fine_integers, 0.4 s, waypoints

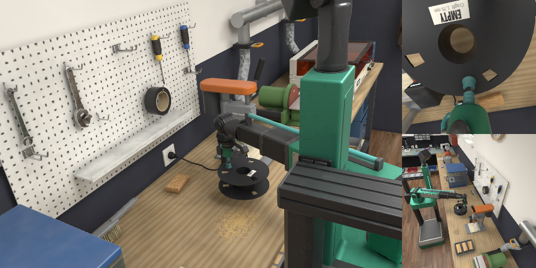R 296 626 127, 0 0 -100, -100 4 0, 0. Camera -778 -5 880, 74 51 -43, 53 -84 -10
29587,62591,12728,-21794,22576,16,0

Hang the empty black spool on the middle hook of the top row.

26671,65247,26557,-20157,20756,3419,0
